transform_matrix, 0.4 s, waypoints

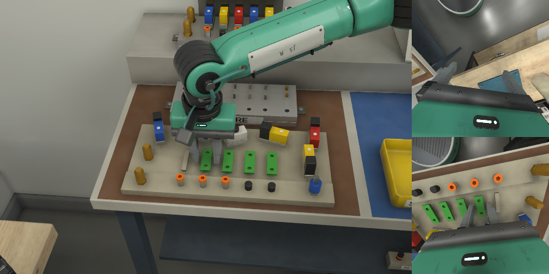R 613 -138 16, 0 0 -100, 82 57 0, 30. L 497 316 220, 0 0 -100, 0 100 0, 110. Base. Camera 226 255 636, 49 -50 -72, -75 -66 -5
right matrix: -0.573 0.820 0.000 0.613 0.820 0.573 0.001 -0.138 0.001 0.000 -1.000 0.016; gripper: 0.030
left matrix: -1.000 0.000 -0.002 0.497 0.000 1.000 -0.001 0.316 0.002 -0.001 -1.000 0.220; gripper: 0.110
base: 0.000 0.000 0.000

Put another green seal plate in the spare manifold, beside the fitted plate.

right matrix: -0.573 0.819 0.001 0.614 0.819 0.573 0.001 -0.137 0.000 0.001 -1.000 0.014; gripper: 0.000
left matrix: -1.000 0.000 -0.001 0.497 0.000 1.000 -0.001 0.316 0.001 -0.001 -1.000 0.220
